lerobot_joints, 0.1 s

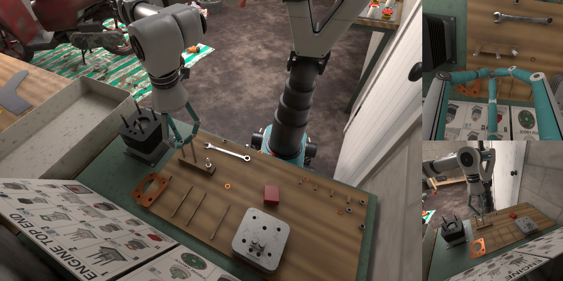R joints 84 65 -74 123 90 -98 1, 505 -302 165, 1 0 -100, 55 83 1, 8, tips 0 -10 199, 8 5 199, -9 5 199. Torso joints 320. Base. Camera 846 -63 662, -57 -25 -78, -32 94 -7
{"j1.pos": 83.7, "j2.pos": 65.3, "j3.pos": -73.5, "j4.pos": 122.8, "j5.pos": 90.1, "j6.pos": -98.4, "j7.pos": 0.6, "grip.pos": 4, "thumb_x.pos": 0.0, "thumb_y.pos": -10.0, "thumb_z.pos": 198.7, "index_x.pos": 8.3, "index_y.pos": 4.8, "index_z.pos": 199.0, "middle_x.pos": -9.5, "middle_y.pos": 5.4, "middle_z.pos": 198.7, "t1.pos": 320.1, "forward.pos": 0.0, "left.pos": 0.0, "turn_left.pos": 0.0}

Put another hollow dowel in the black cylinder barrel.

{"j1.pos": 86.2, "j2.pos": 72.7, "j3.pos": -70.2, "j4.pos": 125.1, "j5.pos": 95.4, "j6.pos": -101.8, "j7.pos": -6.8, "grip.pos": 0, "thumb_x.pos": 0.0, "thumb_y.pos": -4.2, "thumb_z.pos": 196.8, "index_x.pos": 0.5, "index_y.pos": -0.3, "index_z.pos": 196.0, "middle_x.pos": -1.7, "middle_y.pos": 1.1, "middle_z.pos": 195.6, "t1.pos": 320.0, "forward.pos": -0.1, "left.pos": -0.1, "turn_left.pos": 0.0}
